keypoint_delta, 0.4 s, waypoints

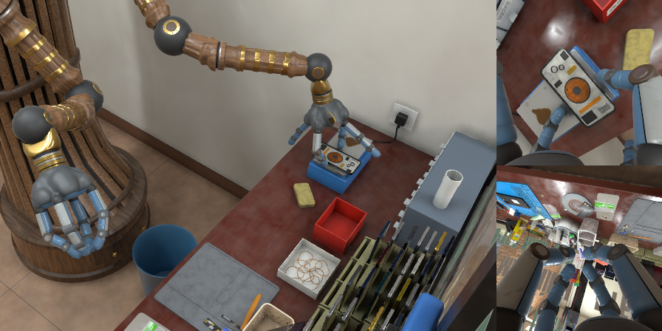R -276 927 658, 45 63 -64, 90 -30 33, 25, tips 0 -23 179, 22 0 179, 0 22 179, -22 0 179. L 344 1073 1154, 31 93 -22, -57 -1 -82, 87, tips 0 53 179, 146 0 158, 0 -53 179, -146 0 157. Camera 1922, 5 71 71, 100 -8 0

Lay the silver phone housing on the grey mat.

R500500500505499502496502499i500500500m500500500r500500500 L499498500508501511494500490t500492500i500500500m500508500r500500500
